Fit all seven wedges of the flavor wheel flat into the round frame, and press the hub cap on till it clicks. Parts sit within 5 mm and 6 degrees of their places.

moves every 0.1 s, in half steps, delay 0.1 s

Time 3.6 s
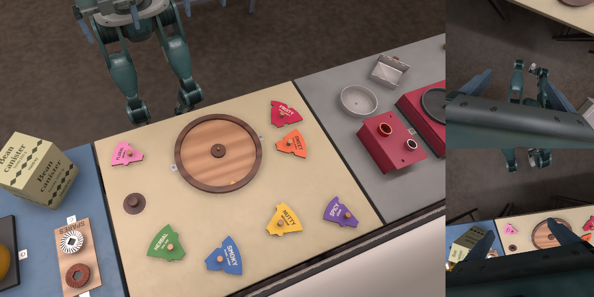C563 R434640403501600500590499544110e360598400 L492660455501600500411501455110e550615501

hold
B503501500
B510503499
B521506497
B531509496
B541512495
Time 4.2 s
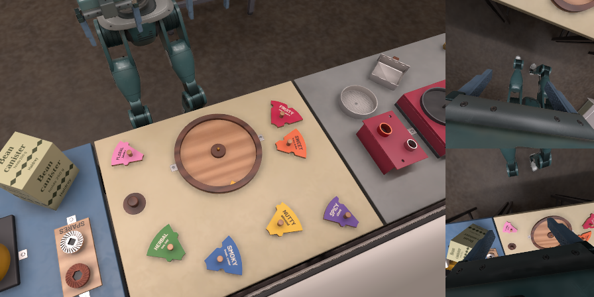C563 R437640399501600500590499544110e363598397 L495660450501600500410501456110e553615497

B548515494
B555517493
B560518493
B563519492
B564519492
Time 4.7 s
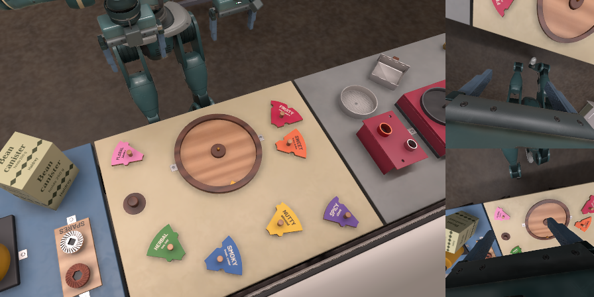C563 R455640376501600500591499542110e380598378 L515660426501600500409501458110e572615474

B564519492
B562519492
B558518493
B553516494
B546513494
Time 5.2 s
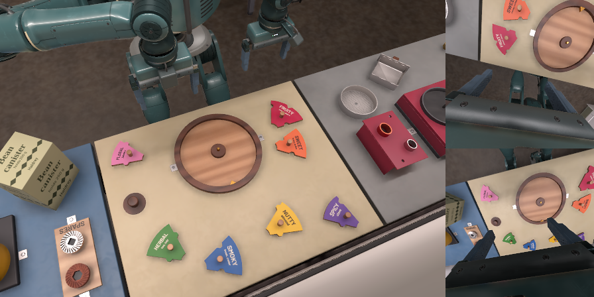C563 R475640349501600500592499539110e400598354 L536660398501600500408501461110e595615443

B538511495
B529509496
B519506498
B508503499
hold
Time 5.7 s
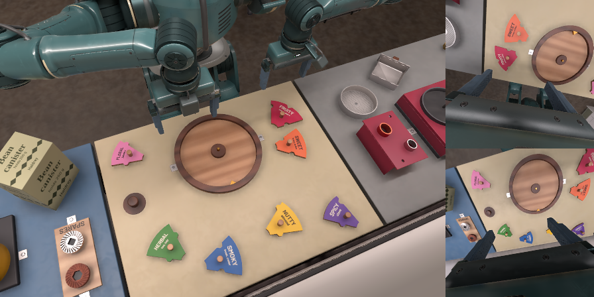C563 R485640336501600500593499538110e411598339 L546660384501600500408501462110e608615426

hold
hold
hold
hold
hold
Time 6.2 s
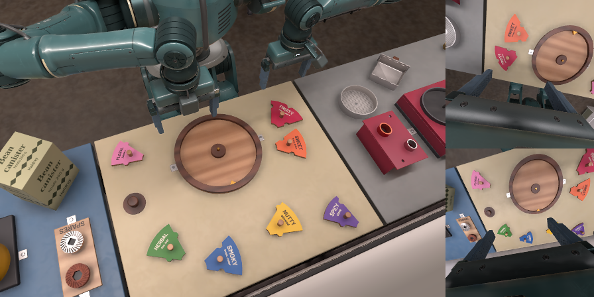C563 R485640336501600500593499538110e411598339 L546660384501600500408501462110e608615426

L502508502500494500460
L505524505500482500460
L513550510500460500460
L520574513500438500460
L523590518500420500460
L525594520500412500460
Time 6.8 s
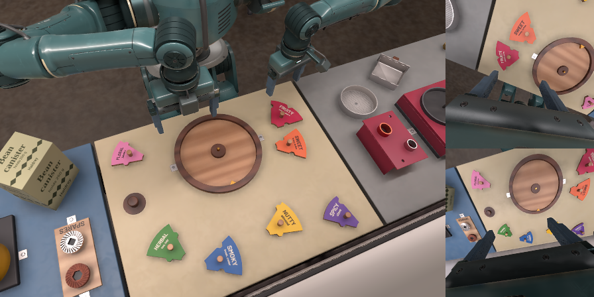C563 R485640336501600500593499538110e411598339 L549670386501600500422501438082e610620429

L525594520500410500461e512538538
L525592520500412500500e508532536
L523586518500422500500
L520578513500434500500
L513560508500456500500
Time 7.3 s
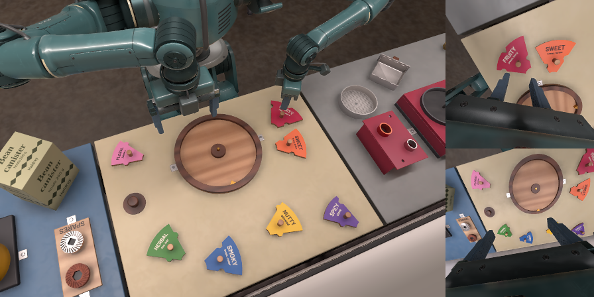C563 R485640336501600500593499538110e411598339 L556696391501600501490501401037e613631439

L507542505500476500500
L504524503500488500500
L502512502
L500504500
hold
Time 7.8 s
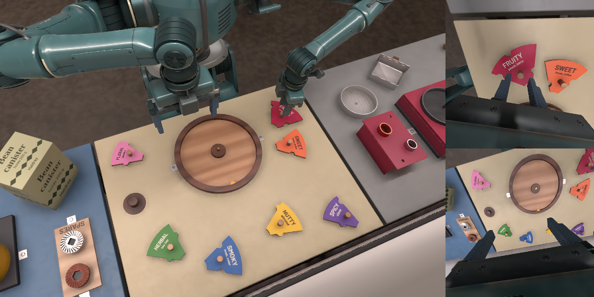C563 R485640336501600500593499538110e411598339 L558706392501600501514501401034e613635441

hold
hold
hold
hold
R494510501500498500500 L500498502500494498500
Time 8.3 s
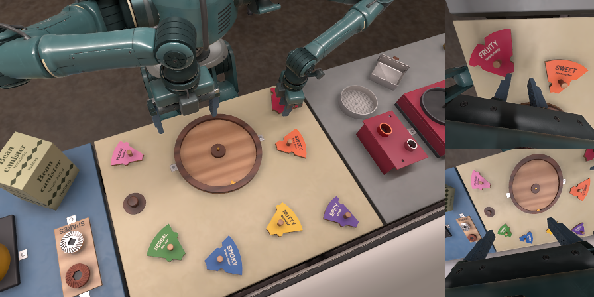C563 R485640336501600500593499538110e411598339 L558706392501600501514501401034e613635441

R485522506502496500500 L501498506501482496500
R466548511506492503500 L504498513504460490500
R445574515509488506500 L506498523506438487500
R430590521511484506500 L505498529509422483500
R425594524511482506460e436550510 L505498531511412482500e497502481
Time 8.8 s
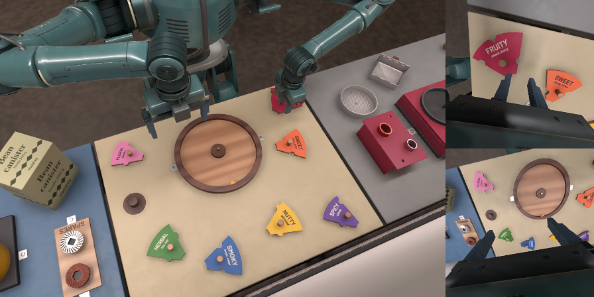C563 R480648338499600503591500542110e405604339 L558706394505600503534501406034e612636440

R423594524511482506460e437546516 L505500533515408484500e500502486
R423594524511482508460 L504500535518412487500e501500494
R421594524511480508460 L503500533518422491500
R423594524511480508460 L500498526515434494500
R423592524511482510460 L499498516511454496500
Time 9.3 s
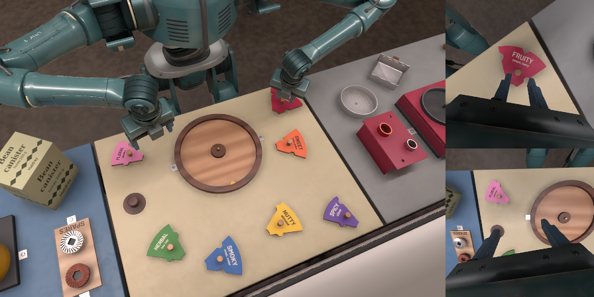C563 R457676345491599513582499558082e388618343 L560705404509597524594500465034e612637438

R423592524511482510462 L498500510507474497500
R425586522509482509500
R432576519507484507500e469520527 L500500500500496500500
R449558514505488507500e477512519
R466540509503492505500
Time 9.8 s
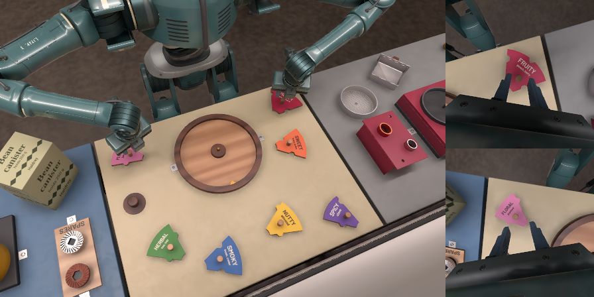C563 R437700352481596520571500571037e377628351 L559705406504595530599499488034e612637439

R483524505
R494510501
R500504500
hold
hold
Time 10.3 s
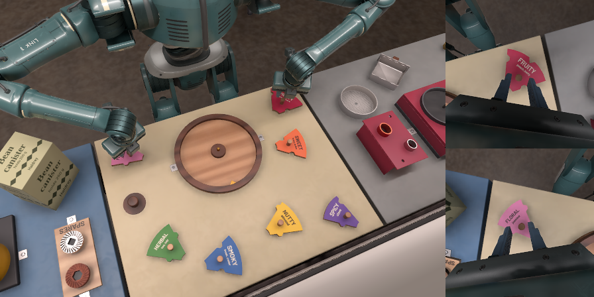C563 R432706353478595521568500573035e375630353 L559705406504595530599499488034e612637439

hold
L499512504
L499524506
L499536506
L499542504
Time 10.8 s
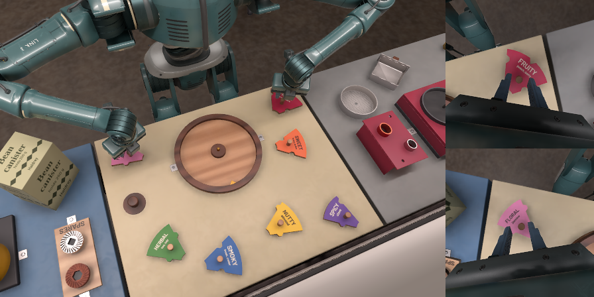C563 R432706353478595520568500573035e375630353 L559708407504595530599499488034e612638439

L500532500
L500518500
L500508500
hold
hold
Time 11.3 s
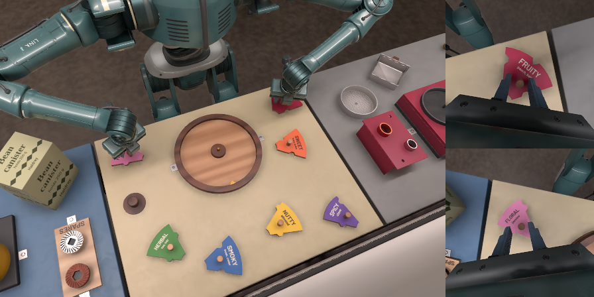C563 R432706353478595520568500573035e375630353 L559715407504595530599499488034e612641438

L500498500500500500466
hold
hold
hold
hold
hold
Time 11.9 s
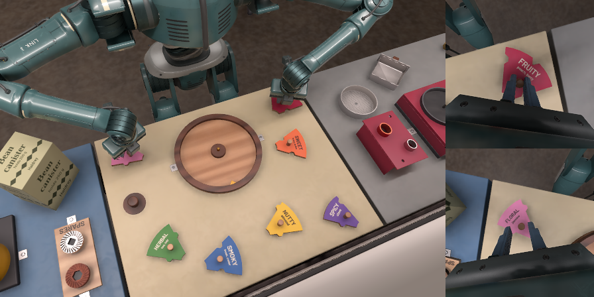C563 R433706353478595520568500573035e375630353 L559715407504595530599499488016e612641438

hold
hold
L500490500
L500474500
L500446498500502500500
L497426493502506500500
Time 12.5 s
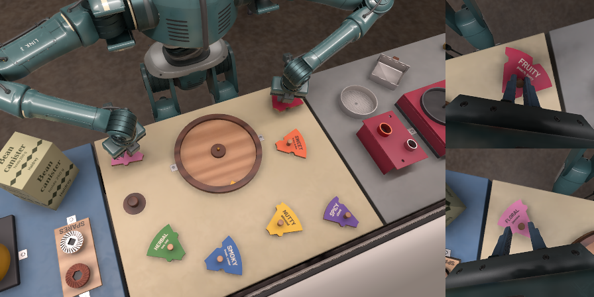C563 R433706353478595520568500573035e375630353 L559711407504595530599499488015e612640439

L483434479502522500500
L469456456500542500500e485484420
L453478430500568500500e465488377
L439494411500586500500
L429500401500596500500
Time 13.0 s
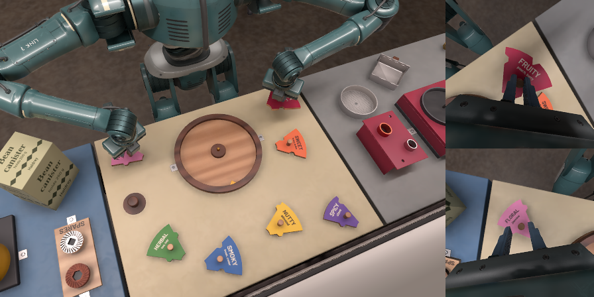C563 R433706353478595520568500573035e375630353 L551698396516595527587500451015e608635424

L426500397500598502500
L426500395498600502500
L426502395498600502500
L424502394498598500500
L422500394498598500500
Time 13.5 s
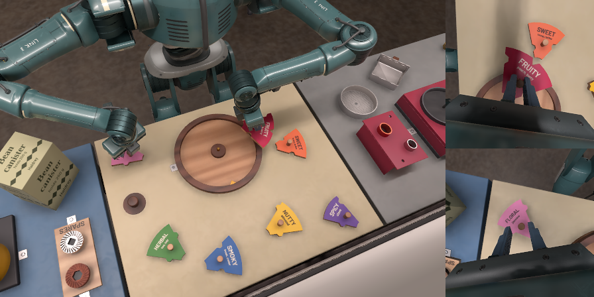C563 R433706353478595520568500573035e375630353 L531698368531595505514501401015e587635392

L425502399498594502500
L432508408498586502500
L445518426498568500500
L458526445498550500500
L475530468500530502500
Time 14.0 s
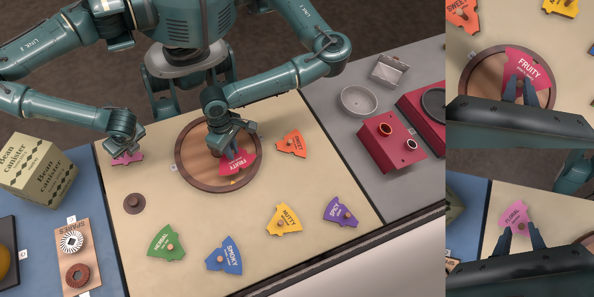C563 R432706353478595520568500573035e375630353 L512700345527595482442501418015e569633381

L490530486500516502500
L499524496
L500518498
L500510500
L500504500
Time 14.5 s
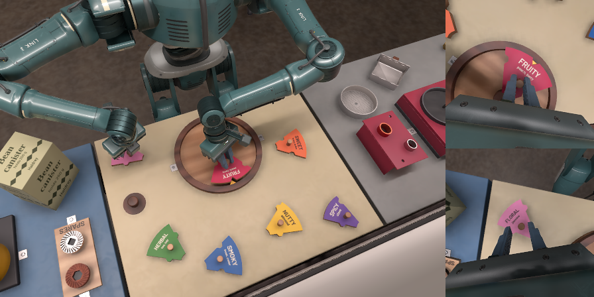C563 R433706353478595520568500573035e375630353 L510707342524595480434501425015e566636379

hold
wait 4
L498502502500498500500
L496506501
L498510502
L500512502
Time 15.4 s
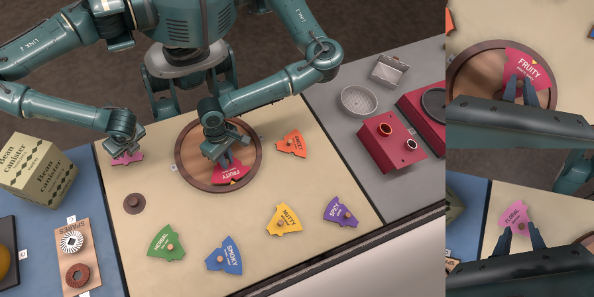C563 R432706353478595520568500573035e375630353 L510708342524595480435501424015e565637379

L500514500
L500514500
L500512500
L500510500
L500506498
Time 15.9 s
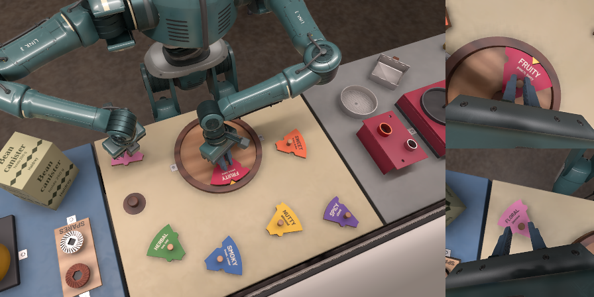C563 R432706353478595520568500573035e375630353 L510711342524595480435501424015e565639379

hold
L500500500
hold
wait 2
L500500500500500500517
hold
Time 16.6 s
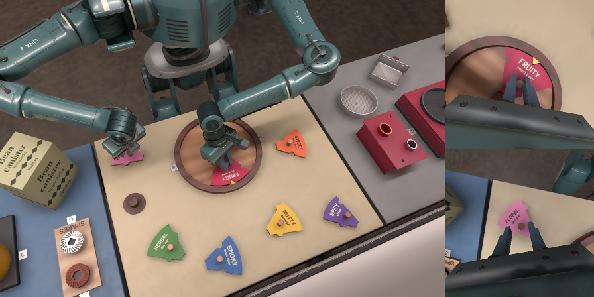C563 R432706353478595520568500573035e375630353 L510712342524595480435501424015e564639379

hold
hold
hold
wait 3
R500510502 L500490500
R501522504 L500476500
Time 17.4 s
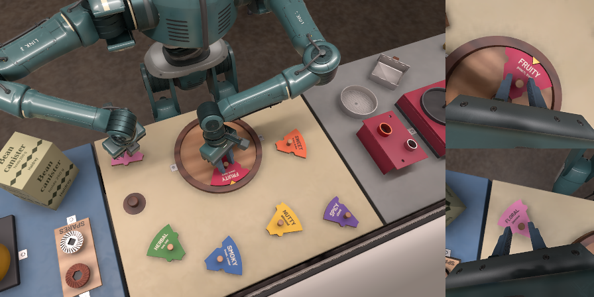C563 R432706353478595520568500573035e375630353 L510712342524595480435501424032e564639379

R502536502 L504456501
R500540500 L512446504502500502500
R500532500 L530458513505500505500
R500518502500500500466 L555480525507498507503
R502506500 L575494535509498509500
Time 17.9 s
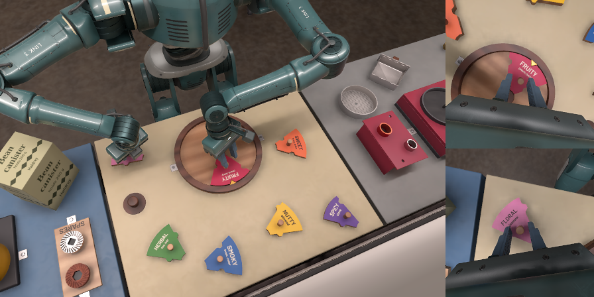C563 R432714354478595521568500573035e377633351 L511703343523595480434500425032e569633381

R502502500 L589500541510500512500
R500500500 L592500543510500512500
L594500544512500512500
L593500541512500512500
L593502541512500512500
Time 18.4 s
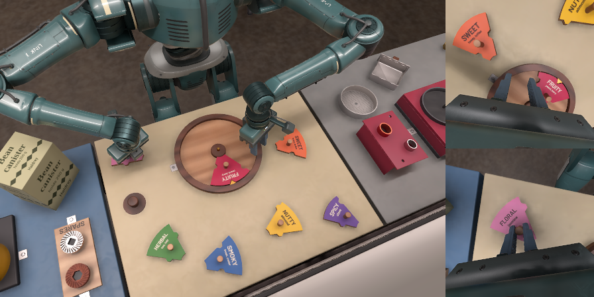C563 R433715354478595521568500573015e377633351 L533701353514598489435500424035e593632398

L589510541510498512500e555496584
L581516537509498509500
L562518528507500507500
L542520519505500505500
L521514507
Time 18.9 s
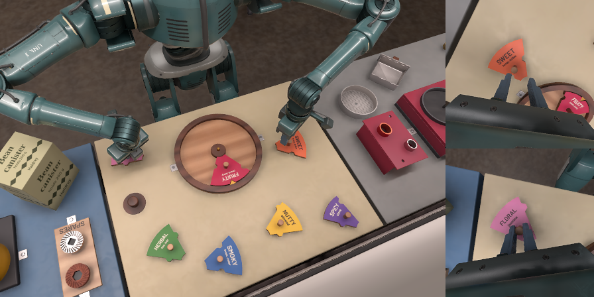C563 R433715354478595521568500573014e377633351 L558704363502600499435501424035e607632419

L508508501502500500500
hold
hold
hold
R500488500
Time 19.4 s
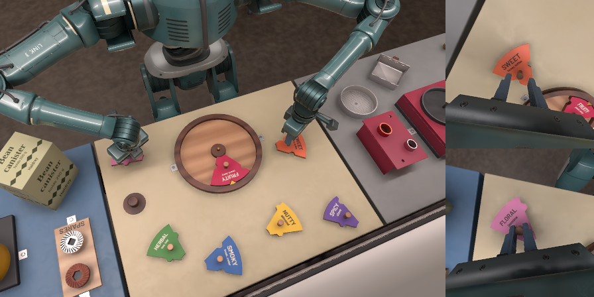C563 R433715354478595521568500573014e377633351 L561706364501600501435501424035e607633421

R500472500
R500446500
R504426499500504500500
R520434501500522500500
R540456504500542500500
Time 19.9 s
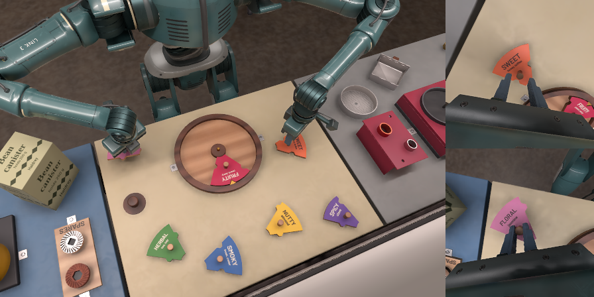C563 R433705354479596521569500572014e375630353 L561706364501600501435501424035e607633421

R564480506502566500500e531486473 L500500500
R582494507500584500500
R592500509500594500500
R594502509500596500500
R594502505500596500500
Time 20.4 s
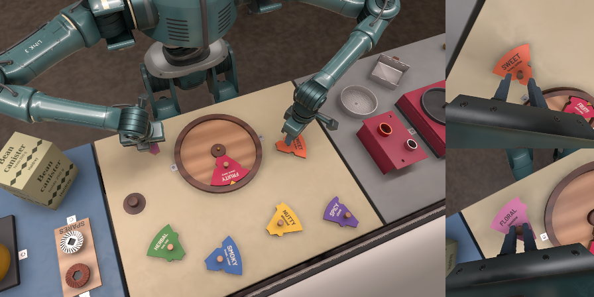C563 R453699355497595530600500508014e382628346 L561706364501600501435501424035e607633421

R594502505500598498500e536502477
R595500503498598498500e540498476
R593500503498596500500e545496473
R591500501498594500500e555498470
R587500500500594498500e559502473
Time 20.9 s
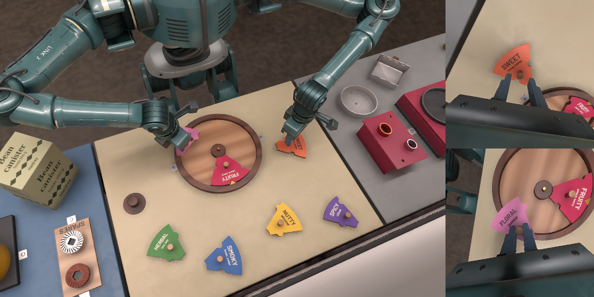C563 R478699356521596521569501428014e393628339 L561706364501600501435501424035e607633421

R585500500500592498500
R581500499498590498500e573528475 Le500500500
R584498497498592500500e587534478 Le500496498
R584500497500596500500e602530480
R581502499500594498500e609520487
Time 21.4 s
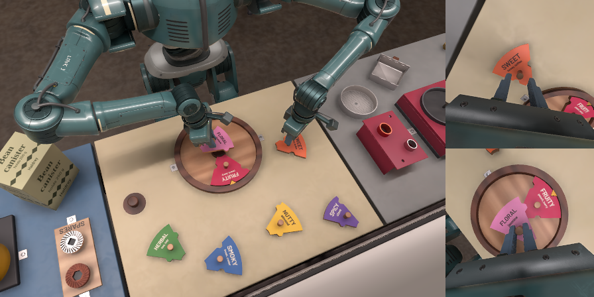C563 R501699355529596497491500400014e413632332 L561706364501600501435501424035e607633421

R575506500500588498500
R561514500500572498500
R546522501500556500500
R528528501500536500500
R514530500500518500500
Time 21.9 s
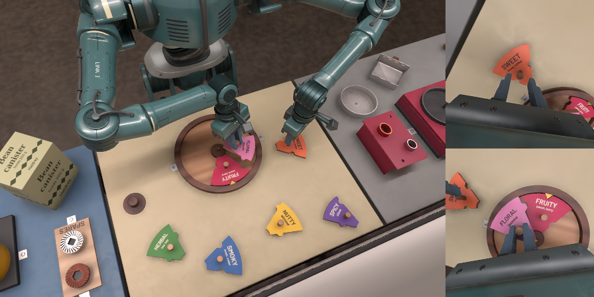C563 R517702355522595480431500427014e439639331 L561706364501600501435501424035e607633421

R504526499
R500518500
R500510500500500498500
R500506500
hold
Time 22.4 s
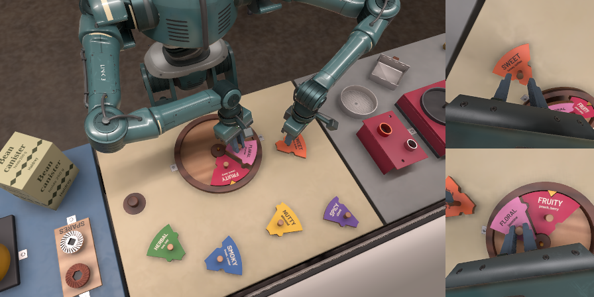C563 R518708354521595479428501431014e442643332 L561706364501600501435501424035e607633421

hold
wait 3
R500500498498500502500
R501502496
R501504494
R499506496
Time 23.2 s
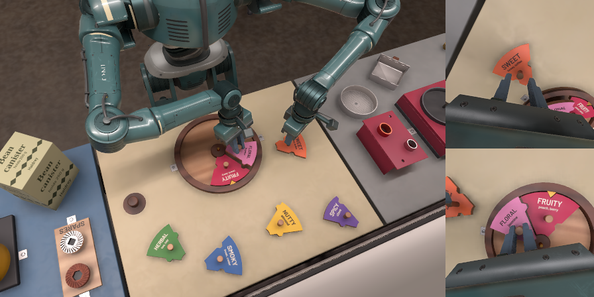C563 R518708354521595478428499431014e442643332 L561706364501600501435501424035e607633421

R498508498
R500512500
R500514500
R500514500
R500512500
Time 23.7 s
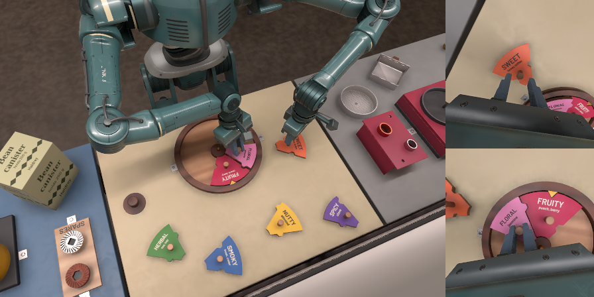C563 R518711353521595478428499431014e442644332 L561706364501600501435501424035e607633421

R500512500500502500500
R500508498
R500504498500502500500
hold
hold
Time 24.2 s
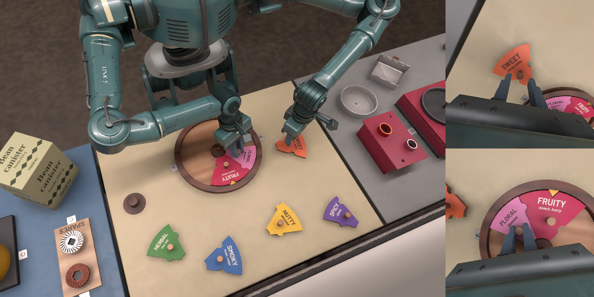C563 R518713353520595477427500432014e442646333 L561706364501600501435501424035e607633421

R500500500500500500517
hold
hold
hold
hold
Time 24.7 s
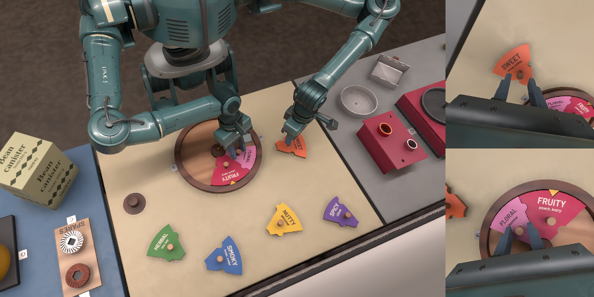C563 R518713353520595477427500432031e442646333 L561706364501600501435501424035e607633421

hold
R500488500 L500510500
R500476500e501480496 L500524500
R499456496 L500536500
R494446489 L500542500
R479456468502500502500 L500532500
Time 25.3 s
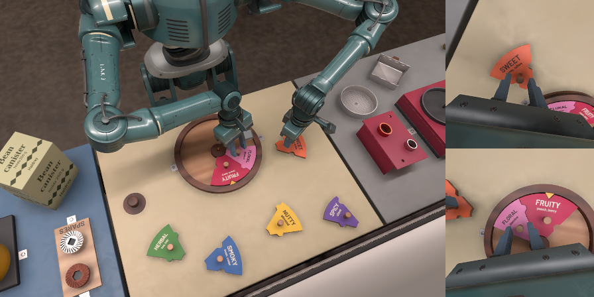C563 R518708353521595477427500432031e442642332 L561711364501600501435501424035e607635420

R463478443505500507504 L500518500500500500465
R450494423507500507500
R442500410507500507500 L498502500
R438500405509500509500
R438500405509500509500 L500500500
